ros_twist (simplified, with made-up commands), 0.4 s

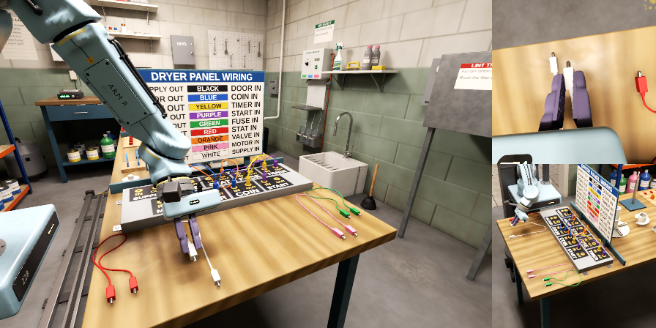R 493 -223 74, 4 -61 -79, -100 -7 0, 11. Base. Camera 445 -574 358, 40 85 -35, 91 -42 1

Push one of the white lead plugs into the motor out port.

twist: {linear: {x: 0.019, y: 0.146, z: 0.080}, angular: {x: 0.56, y: 0.09, z: 0.38}}
gripper: {position: 0.000}
cmd_vel: {linear: {x: 0.000, y: 0.000}, angular: {z: 0.000}}
